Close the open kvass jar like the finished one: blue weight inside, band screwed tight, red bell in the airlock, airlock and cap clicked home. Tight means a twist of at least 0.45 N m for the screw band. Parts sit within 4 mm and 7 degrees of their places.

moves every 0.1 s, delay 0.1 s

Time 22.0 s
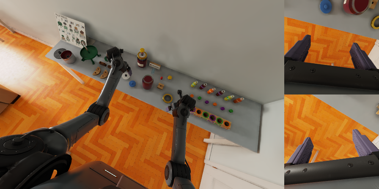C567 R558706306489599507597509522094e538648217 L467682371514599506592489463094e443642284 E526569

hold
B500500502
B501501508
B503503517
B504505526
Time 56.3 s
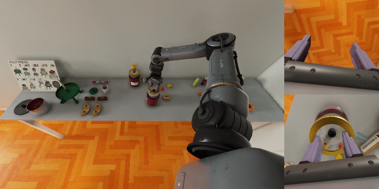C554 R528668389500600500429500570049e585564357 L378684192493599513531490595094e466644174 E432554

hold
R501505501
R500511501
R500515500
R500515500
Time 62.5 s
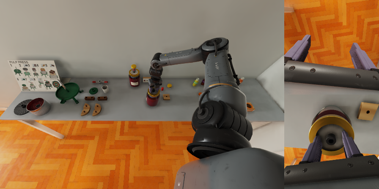C554 R528678389500600500600500508049e583569358 L378684192493599513531489595094e466644174 E432554

R500501500500554501500
R500501500500554501500
R500501500500554500500
R501501500500553501500
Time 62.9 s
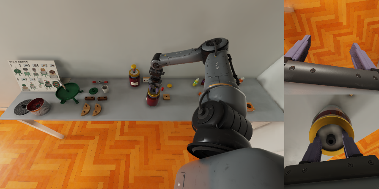C554 R528678389500600500574500432049e583570358 L378684192493599513531489595094e466644174 E432554

R501501500500553501500
R500501500500554500500
R500501500500554500500
R501501500500554501500
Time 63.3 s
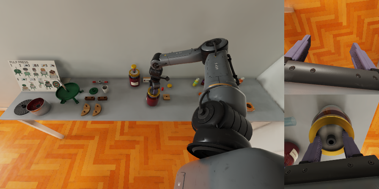C554 R528678389500600500501500400049e583570358 L378684192493599513531489595094e466644174 E432554

R501501500500554500500
R501501500500554500500
R501501499500554500500
R501501499500554500500
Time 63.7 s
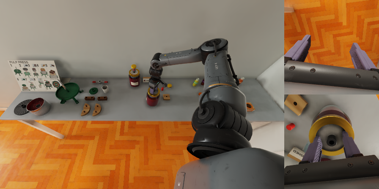C554 R528678389500600500435500424049e583570358 L378684192493599513531489595094e466644174 E432554

R501501499500550500500
R501501499500531500500
R500500499500511500500
hold
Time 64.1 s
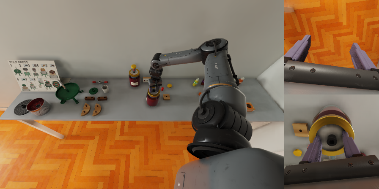C554 R528678389500600500402500482049e583570358 L378684192493599513531489595094e466644174 E432554

R500500499500500500493
hold
hold
hold
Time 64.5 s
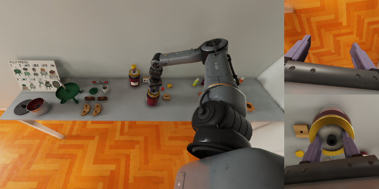C554 R528678389500600500402500482042e583570358 L378684192493599513531489595094e466644174 E432554

hold
R500495500
R500490500
R500492501
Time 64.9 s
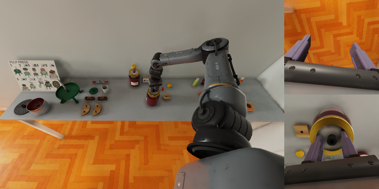C554 R528676389500600500402500482042e583568358 L378684192493599513531489595094e466644174 E432554

hold
hold
hold
R500500500500479500537
R500500500500457500500
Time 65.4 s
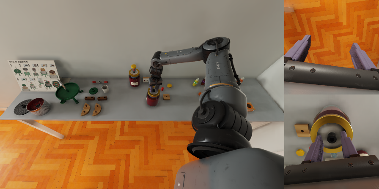C554 R528675389500600500405500470042e583568358 L378684192493599513531489595094e466644174 E432554

R500500500500450500500
R500500500500449500500
R500500500500449500500
R500500500500450501500
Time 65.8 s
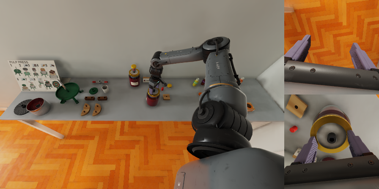C554 R528675389500600500444500417079e583568358 L378684192493599513531489595094e466644174 E432554

R500500500500450501500
R500500500500449500500
R500500500500449500500
R500500500500449500500
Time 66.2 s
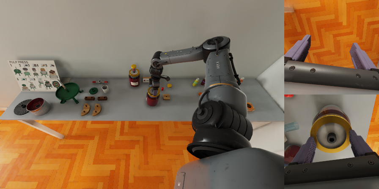C554 R528675389500600499527499404079e583568358 L378684192493599513531489595094e466644174 E432554

R500500500500449500500
R500500500500449500500
R500500499500450500500e501503500
R500500500500450500500
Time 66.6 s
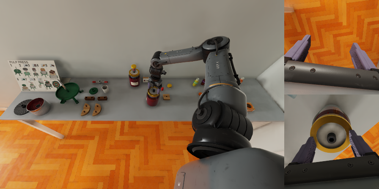C554 R528675389500600499587499450079e583568358 L378684192493599513531490595094e466644174 E432554

R500500500500449500500
R500499501500449500500
R500500500500449501500
R500501500500449501500
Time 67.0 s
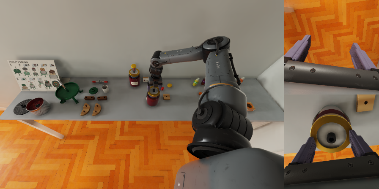C554 R524673387501600499599500516079e579566357 L375682189493599513530490595094e464642171 E432554

R500500500500449500500
R500500500500450500500
R500500500500450500500
R500500500500449500500
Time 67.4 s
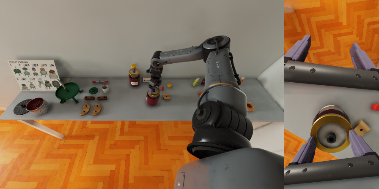C554 R524673387500600500559500580079e579566357 L375682189493599513530490595094e464642171 E432554

R500500500500449500500
R500500500500449500500
R500500500500449500500
R500500500500453500500
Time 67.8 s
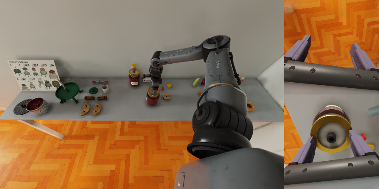C554 R524673387501600500476500597079e579565357 L375682189493599513530489595094e464642171 E432554

R500502500500471501500
R500505500
R501508498
R501510495
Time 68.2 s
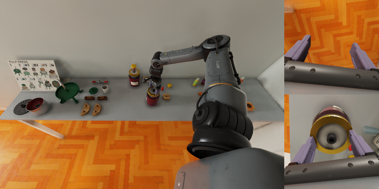C554 R524674387500600500452500588079e579565357 L375682189493599513530489595094e464642171 E432554

R501514493
R502518491500500500500
hold
R502519490
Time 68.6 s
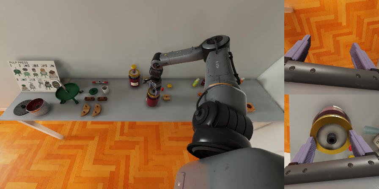C554 R524675387500600500452500588079e579565357 L375683190493599513530489595094e464643171 E432554

hold
hold
R502519491500510500500
R502519491500529500500
R502520491500542500500
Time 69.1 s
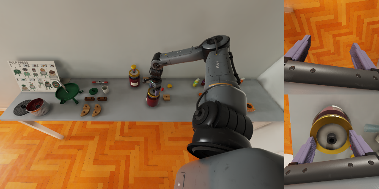C554 R524675387500600500463500593079e579565357 L375683190493599513530489595094e464643171 E432554

R502521491500546500500
R502521491500546500500
R502521491500547499500
R502520491499547499500
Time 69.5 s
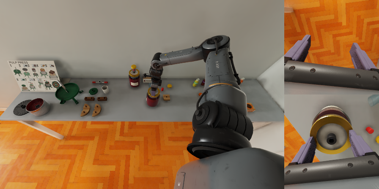C554 R524675387500600500538500593079e579566357 L375683190493599513530489595094e464643171 E432554

R502520491499546500500
R502521491500546499500
R502521491499547499500
R502521491499547500500
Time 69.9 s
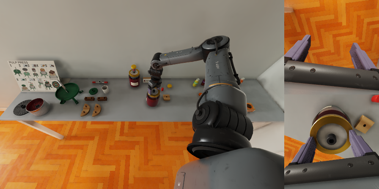C554 R524675387500600500588500547079e579566357 L375683190493599513530489595094e464642171 E432554

R502520491499546500500
R502520491499546500500
R502521491499547500500
R502521491499547500500
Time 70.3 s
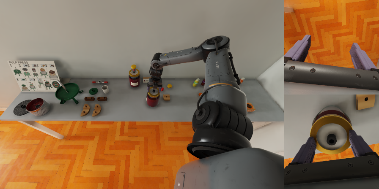C554 R524675387500600501598500479079e579566357 L375682190493599513530489595094e464642171 E432554

R502521491499546500500
R502521491499546500500
R502521491499546500500
R502521491499547500500
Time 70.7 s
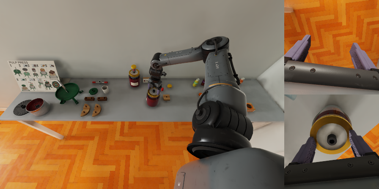C554 R524675387500600500569500427079e579567357 L375683190493599513530489595094e464642171 E432554

R502521491499547500500
R502520491499546500500
R502521491499546500500
R502521491499547500500
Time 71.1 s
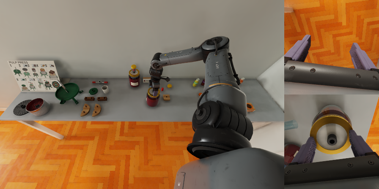C554 R524675387500600500497500400079e579566357 L375682190493599513530489595094e464642171 E432554

R502521490499547500500
R502521491499546500500
R502521491499546500500
R502521491499542500500
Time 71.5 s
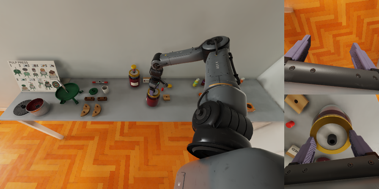C554 R524675387499600501435500424079e579566356 L375682190493599513530489595094e464642171 E432554

R501521491499527500500
R501521491499512500500
hold
R500502496500500500500
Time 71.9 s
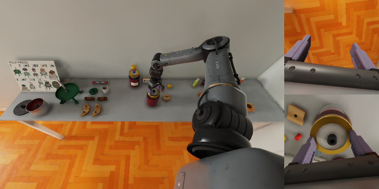C554 R524675387500600501421500439079e579566356 L375682190493599513530489595094e464642171 E432554

hold
hold
hold
hold
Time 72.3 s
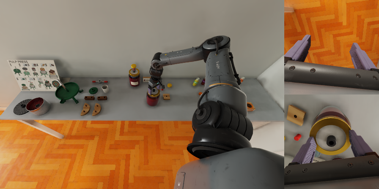C554 R524675386500600500422500438079e579566357 L375682189493599513530489595094e464642171 E432554

hold
R500499500
R500490499
R500481500500497500500
R500485501500480500500
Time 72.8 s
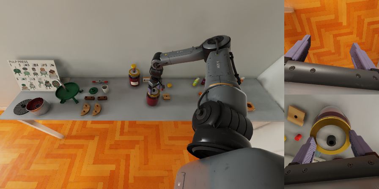C554 R524674386500600500421500438079e580565357 L375682189493599513530490595094e464642171 E432554

R499495501500462500500
R500501499500454500500
R500501499500452500500
R500500500500452500500
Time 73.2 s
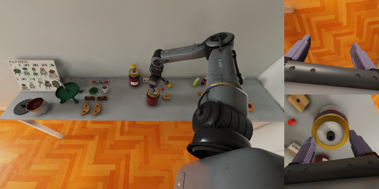C554 R524670386499600500467500405079e580562356 L375682189493599513530490595094e464642171 E432554

R500500501500452500500
R500501500500452499500
R500500501501455499496
R500497505501470499500
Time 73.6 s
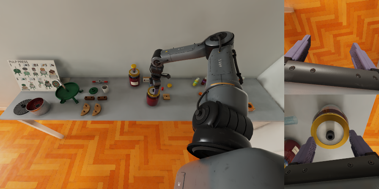C554 R524670386500600500539500408079e580562357 L375682189493599513530490595094e464642171 E432554

R500493511501485499500
R500490519502488497500
R499489527503486496500
R499493532504484496500
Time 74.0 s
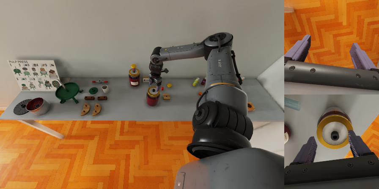C554 R524666393503600503563500422075e578566357 L375682189493599513530489595094e464642171 E432554

R500499534504484496500
R500506533504483496500
R499513532505483496500
R499519530506483496500
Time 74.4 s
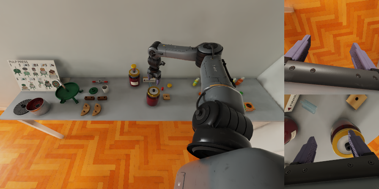C554 R524667407507599510581500441075e573578358 L375682189493599513530489595094e464642171 E432554

R499523528506483497500
R499526525506483497500
R499529522506483498500
R498531519506483498500
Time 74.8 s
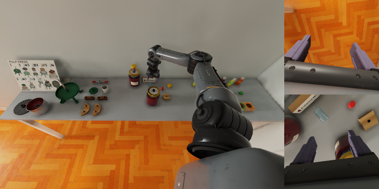C554 R523677419508598519593500463075e568587358 L375682189493599513530490595094e464642171 E432554

R499532516507483498500
R498532514507482499500
R498533513506482500500
R498532512506483500500
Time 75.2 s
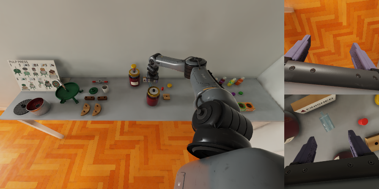C554 R523691426504596529599500489075e566594357 L375682189493599513530490595094e464642171 E432554

R498529509506485501500
R498523507505488501500
R499516505504492501500
R499508504502496501500
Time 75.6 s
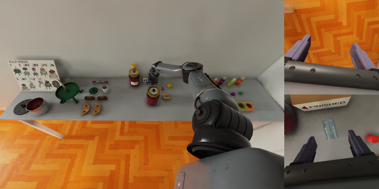C554 R522702429497593536600500510075e565599355 L375682189493599513530490595094e464642171 E432554

hold
hold
hold
R499506502500499500492
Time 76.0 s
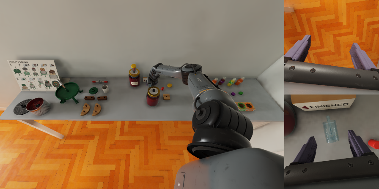C554 R522704430495593537599501512075e565599355 L375682189493599513530489595094e464642171 E432554

R499512504500498499481
R498518505501498500500
R498520507501498500500
R499519506
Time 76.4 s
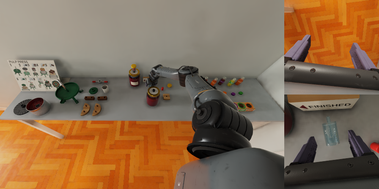C554 R521710432494593537599500514064e559605353 L375682189493599513530490595094e464642171 E432554

R497514506500499500500
hold
R500502501
hold
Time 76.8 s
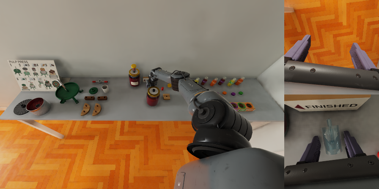C554 R521715434494593537599500516056e553609352 L375682189493599513530490595094e464642171 E432554

R500500500500499500472
hold
hold
hold
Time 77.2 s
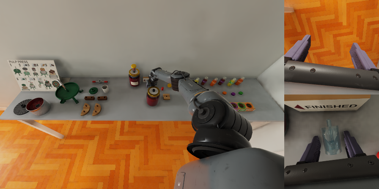C554 R521715434494593537599500517056e553609352 L375682189493599513530490595094e464642171 E432554

hold
hold
hold
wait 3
R500491500
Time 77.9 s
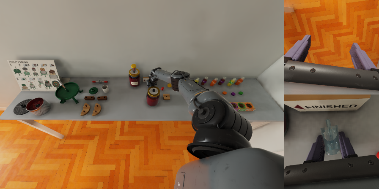C554 R521715434494593537599500517037e553609352 L375682189493599513530489595094e464642171 E432554

R500480499
R502466498
R501458495500502501500
R500461493497506505500
